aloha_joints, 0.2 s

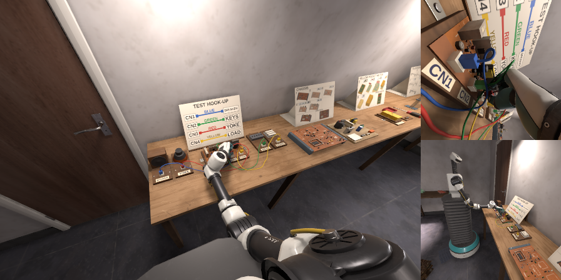R joints 20 -1 68 -60 -49 20, 570 -345 53, 6 -73 -68, 98 -10 18, 0, tips 10 44 123, 22 61 127, 7 45 63, -10 42 56, -22 42 51. Torso joints 387. Base. Head -20 42. Camera 78 -31 694, 69 -25 -68, -34 -94 0
[0.342, -0.024, 1.180, -1.052, -0.857, 0.341, 0.00, 0.010, 0.044, 0.123, 0.022, 0.061, 0.127, 0.007, 0.045, 0.063, -0.010, 0.042, 0.056, -0.022, 0.042, 0.051, 0.387, 0.000, 0.000, 0.000, -0.348, 0.734]

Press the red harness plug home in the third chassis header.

[0.334, -0.022, 1.189, -1.026, -0.858, 0.314, 0.00, 0.017, 0.056, 0.119, 0.019, 0.039, 0.119, 0.007, 0.045, 0.063, -0.010, 0.042, 0.057, -0.022, 0.042, 0.051, 0.386, 0.000, 0.000, 0.000, -0.347, 0.733]
